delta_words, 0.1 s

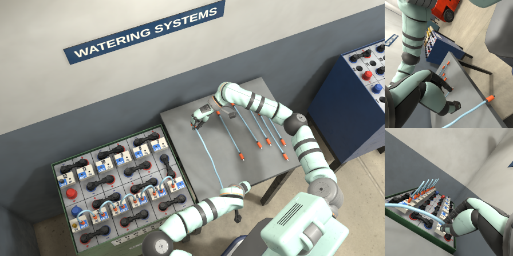R 42 1367 675, -24 92 -32, -91 -33 -26, 0, tips 12 31 105, 13 47 106, 6 37 52. L 195 1366 412, -24 95 21, -82 -8 -57, 16, tips 13 -20 104, 13 -59 105, 5 -37 61. Base. Camera 2394, 2 90 44, 100 -2 0

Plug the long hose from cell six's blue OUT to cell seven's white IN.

R right 0t503524490i505475488m500500500 L up 1 close 1t500500500i500501500m500500500 B500500500
